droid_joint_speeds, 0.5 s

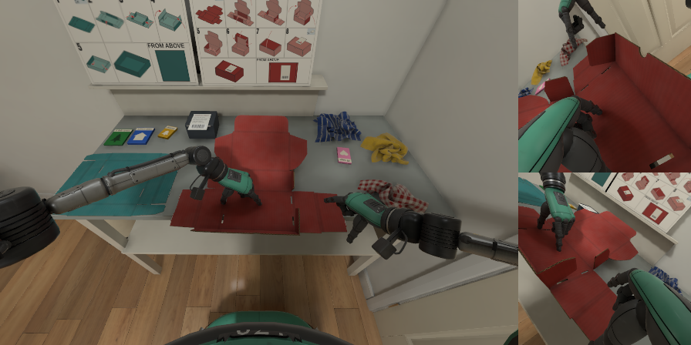R joints 16 88 -54 130 9 -18 70, 371 -217 868, 15 23 -96, 89 39 24, 72, tips 15 -12 123, 15 106 123, 6 44 75, -10 40 66, -21 39 59. L joints 59 37 -79 83 96 -53 -60, 459 56 813, 1 0 -100, 3 100 0, 72, tips 15 13 122, 15 -105 124, 6 -44 75, -10 -41 66, -21 -39 59. Torso joints 308. Base. Head 0 45. Camera 105 0 1362, 66 0 -75, 0 -100 0

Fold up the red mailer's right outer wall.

[-0.39, 0.03, -0.04, -0.03, -2.34, -0.22, 1.92, 0.25, 0.000, 0.000, 0.000, 0.000, 0.000, 0.000, 0.000, 0.000, 0.000, 0.000, 0.000, 0.000, 0.000, 0.000, 0.000, 0.00, 0.00, 0.00, 0.00, 0.00, 0.00, 0.00, 0.40, 0.000, 0.000, 0.000, 0.000, 0.000, 0.000, 0.000, 0.000, 0.000, 0.000, 0.000, 0.000, 0.000, 0.000, 0.000, 0.000, 0.000, 0.000, 0.000, 0.00, 0.00]
